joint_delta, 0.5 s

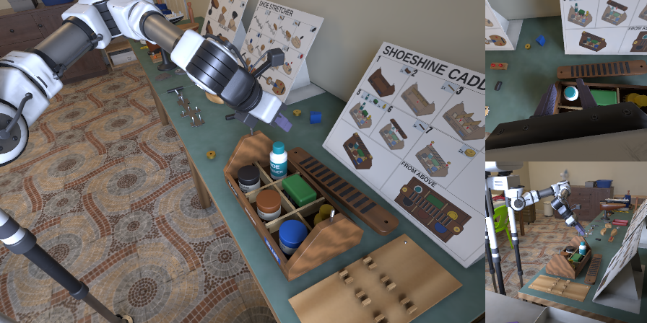R joints -37 103 90 128 120 86 -97, 719 -166 178, 65 3 -76, 5 -100 0, 40. Torso joints 591. Base. Camera 369 -539 514, 41 63 -66, 79 -61 -9

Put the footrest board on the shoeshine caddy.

R499504494494489497516500 B500500500
